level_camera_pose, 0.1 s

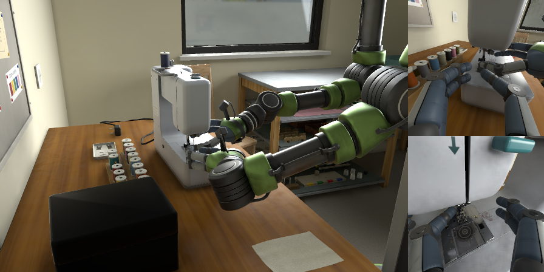R -31 332 903, -95 30 9, 4 -18 98, 73, tips 0 -46 146, 12 44 147, -12 44 147. L -15 328 794, -56 11 82, 82 0 57, 16, tips 0 17 145, 12 -16 146, -12 -16 146. Base. Camera 433, 0 34 94, 100 0 0
R492583476405530509504482598073t500500500i500500500m500500500 L496582449444511582582500557016t500500500i500500500m500500500 B500500500

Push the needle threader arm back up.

R491583475405530509504482598072t500501500
